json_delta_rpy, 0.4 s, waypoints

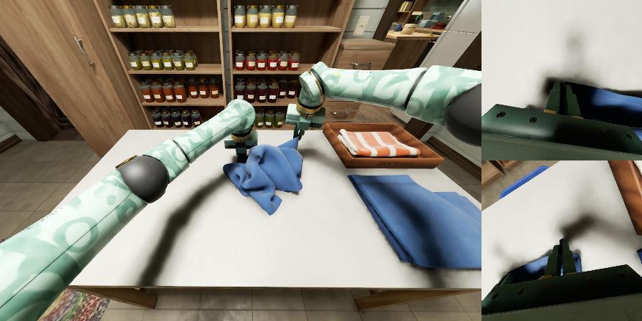R 698 -210 96, 25 -6 -97, -26 -97 0, 6. L 677 -4 19, 26 -3 -97, -4 -100 2, 9. Base. Head 0 43. Camera 204 0 435, 73 0 -68, 0 -100 0

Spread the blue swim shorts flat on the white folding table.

{"right": {"position": {"x": -7.1, "y": -4.3, "z": 18.1}, "rotation": {"roll": 1.0, "pitch": -5.3, "yaw": 4.9}, "grip": 0.04}, "left": {"position": {"x": -0.2, "y": 22.6, "z": 51.4}, "rotation": {"roll": 0.2, "pitch": 0.4, "yaw": 0.0}, "grip": 0.07}, "base": {"forward": 0.0, "left": 0.5, "turn_left": 0.0}}
